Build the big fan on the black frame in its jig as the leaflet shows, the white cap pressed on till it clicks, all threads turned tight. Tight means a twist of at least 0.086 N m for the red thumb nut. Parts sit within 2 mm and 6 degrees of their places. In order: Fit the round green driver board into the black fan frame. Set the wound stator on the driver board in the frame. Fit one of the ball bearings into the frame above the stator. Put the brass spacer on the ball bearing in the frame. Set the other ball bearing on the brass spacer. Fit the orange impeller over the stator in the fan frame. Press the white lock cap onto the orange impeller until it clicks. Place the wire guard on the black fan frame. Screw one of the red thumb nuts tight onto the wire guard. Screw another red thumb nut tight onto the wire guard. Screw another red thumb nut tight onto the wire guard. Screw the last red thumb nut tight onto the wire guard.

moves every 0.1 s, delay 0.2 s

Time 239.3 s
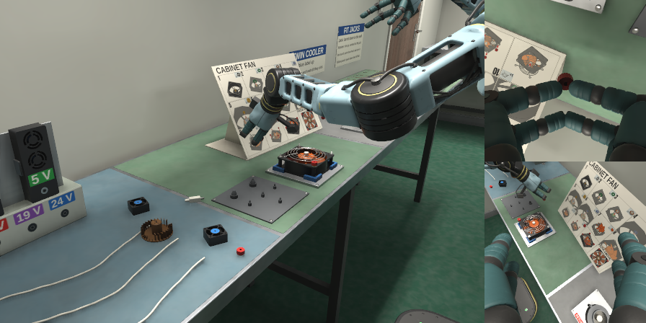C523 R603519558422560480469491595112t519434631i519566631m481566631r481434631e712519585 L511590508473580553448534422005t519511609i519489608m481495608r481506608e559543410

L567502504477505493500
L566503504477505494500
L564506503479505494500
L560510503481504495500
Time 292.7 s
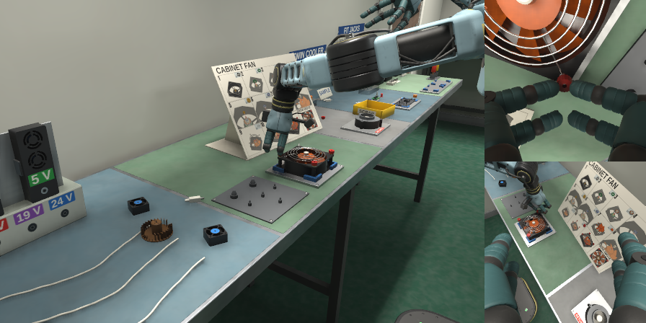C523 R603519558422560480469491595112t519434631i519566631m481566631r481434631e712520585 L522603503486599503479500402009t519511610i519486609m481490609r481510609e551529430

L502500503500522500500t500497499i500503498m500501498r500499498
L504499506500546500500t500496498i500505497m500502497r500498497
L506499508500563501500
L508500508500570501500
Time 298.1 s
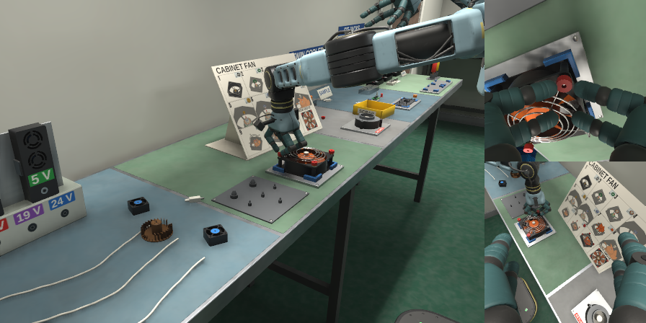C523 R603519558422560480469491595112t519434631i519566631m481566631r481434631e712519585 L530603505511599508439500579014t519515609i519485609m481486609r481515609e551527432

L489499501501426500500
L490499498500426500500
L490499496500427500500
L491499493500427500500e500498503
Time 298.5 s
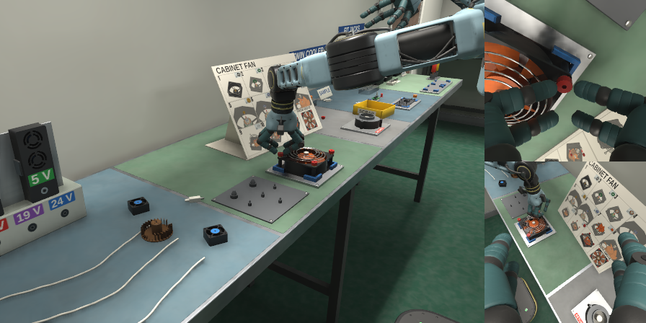C523 R603519558422560480469491595112t519434631i519566631m481566631r481434631e712520585 L527603507500599514400500503014t519515609i519485609m481486609r481515609e551528429

L493500492501430500500e500498503
L496500494501451500500
L498500496501474500500
hold
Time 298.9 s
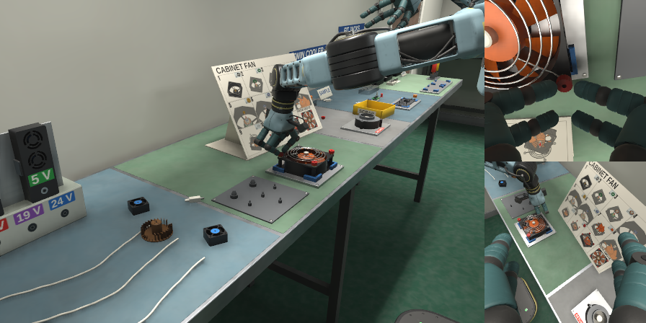C523 R603519558422560480469491595112t519434631i519566631m481566631r481434631e712519585 L523603505490599509433500425014t519515609i519485609m481486609r481515609e551527429

L500499499500498500500
hold
Lt500495500i500505500m500505500r500495500
L501499499500499500500
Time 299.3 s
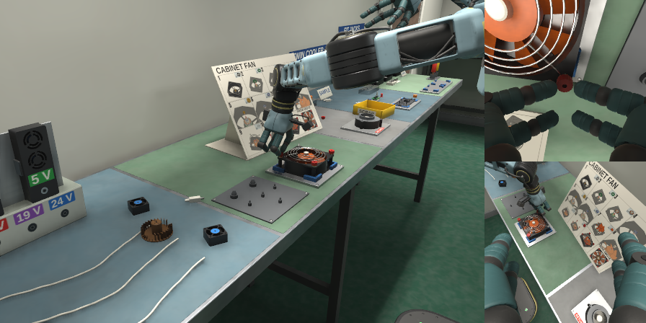C523 R603519558422560480469491595112t519434631i519566631m481566631r481434631e712519585 L522603504488599507452500412014t519515609i519485609m481486609r481515609e551528430

Lt500495500i500505500m500505500r500495500
L501500498500498500500t500501500i500499500m500505500r500495500
Lm500505500r500495500
L500501499500498500500m500505500r500495500
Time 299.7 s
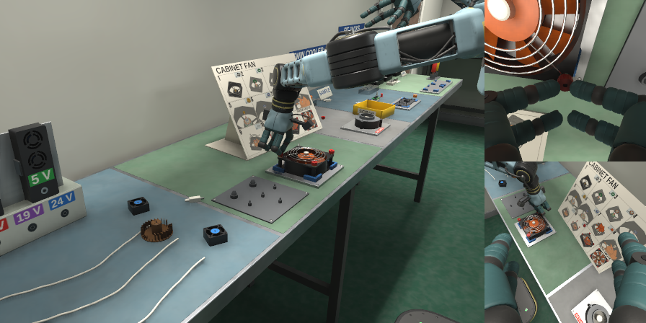C523 R603519558422560480469491595112t519434631i519566631m481566631r481434631e712519585 L522603504488599507453500412007t519511609i519488610m481490609r481510609e551527430

L500500499500502500500t500496498i500506496m500503497r500497497
L502500502500522500500i500506497
L505500504500545500500
L508500506500561500500i500505498
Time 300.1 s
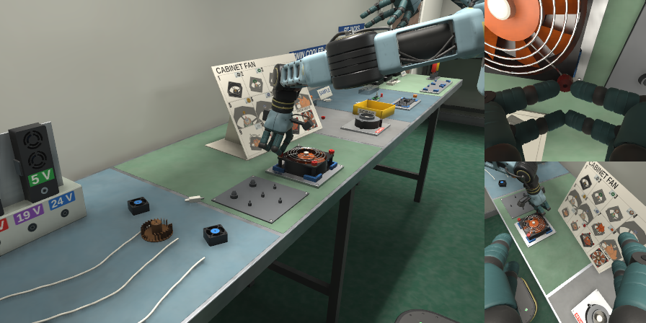C523 R603519558422560480469491595112t519434631i519566631m481566631r481434631e712519585 L522603504488599507452500412007t519511608i519488608m481494609r481506609e551528430

L509500505500568500500t500497499m500503498r500497498
L510500503500569501500i500506497
L511500501501570501500t500496498i500507496m500504497r500496497
L511501499501570500500
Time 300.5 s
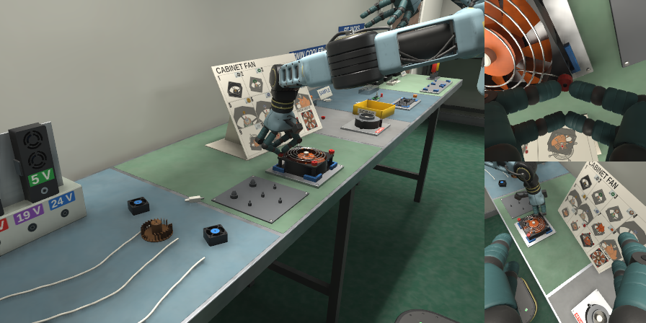C523 R603519558422560480469491595112t519434631i519566631m481566631r481434631e712519585 L525603507495599513407500464006t519511608i519489609m481494608r481506608e551527430

L511501497501570500500t500495497i500508495m500505496r500495496
L510501495500570500500
L509501493500570500500t500494496i500510494m500506496r500494496
L507501491500569500500
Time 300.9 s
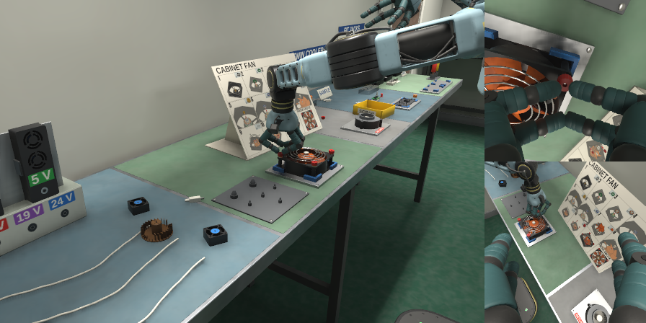C523 R603519558422560480469491595112t519434631i519566631m481566631r481434631e712519585 L529603507506599513411500545006t519511609i519489609m481494607r481506607e551528430

L506501490500569500500i500511493m500507495r500493495
L503501489500570500500
L501500489500570500500t500493495i500512492m500508494r500492494
L499500489500570500500
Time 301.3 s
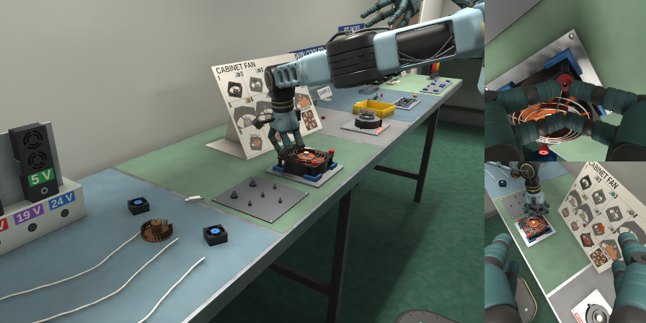C523 R603519558422560480469491595112t519434631i519566631m481566631r481434631e712519585 L531603503513599504473500596006t519511609i519489609m481495607r481506607e551528432

L497500489500570500500t500492494i500513491m500509493r500491493e499494508
L495500490500570500500
L493500492500570500500t500491494i500514490r500490492
L492500493500570500500t500491493i500515489m500510492
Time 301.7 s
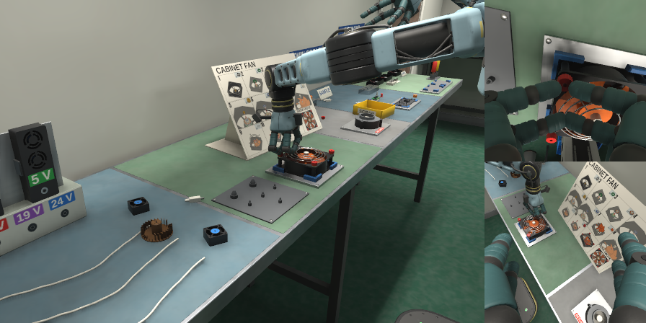C523 R603519558422560480469491595112t519434631i519566631m481566631r481434631e712519585 L531603499511599493554500584006t519511609i519489609m481495607r481505607e551527434

L491500495500570500500m500511491r500489491
L490500498499570500500t500490493i500516488
L490500499499569501500
L490500502500569501500
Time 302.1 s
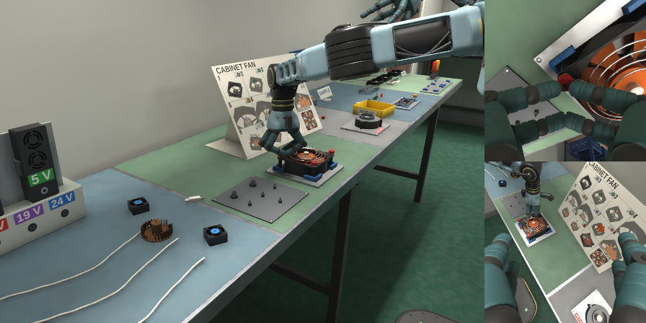C523 R603519558422560480469491595112t519434631i519566631m481566631r481434631e712520585 L528603497503599487599500517006t519511609i519489609m481495607r481505607e551525435

L491500503500566501500
L494500503500547500500
L497500501499525500500
hold
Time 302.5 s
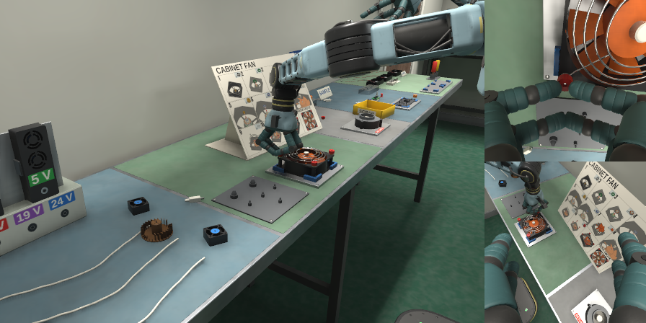C523 R603519558422560480469491595112t519434631i519566631m481566631r481434631e712520585 L524603498492599490581501441006t519511609i519489609m481495607r481505607e551524435

L500501499
hold
Lt500492494i500512491m500509493r500491493
Lt500497498i500504497m500503498r500497498
Lt500501500i500499500m500499500r500501500
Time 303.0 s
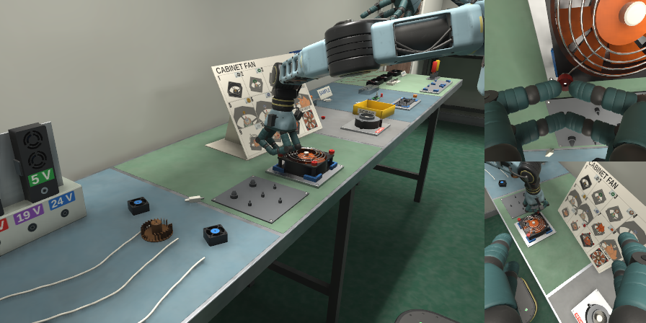C523 R603519558422560480469491595112t519434631i519566631m481566631r481434631e712520585 L523603498491599490572500431005t519511609i519489609m481495607r481505607e550523435

Lt500504500i500496500m500497500r500503500
Lt500505500i500495500m500496499r500504499
L501500499
Lt500501500m500495500r500505500
